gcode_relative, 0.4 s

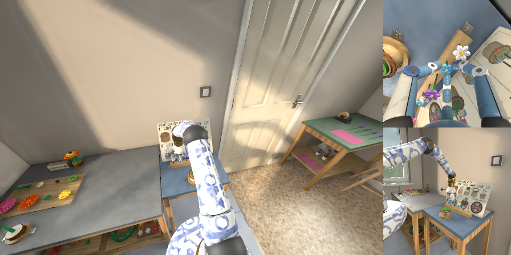R 627 -47 71, 0 0 -100, 99 -11 0, 23, tips 0 -21 146, 16 9 146, -17 9 146. Base. Camera 21 117 810, 74 -32 -59, -39 -92 0

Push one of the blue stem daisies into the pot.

G91 G1 X0.0 Y0.0 Z2.0 A0.0 B0.0 C0.0 S8.8
M100 (thumb) 0.0 -1.6 0.9
M100 (index) 3.1 1.4 1.5
M100 (middle) -2.4 1.2 1.3
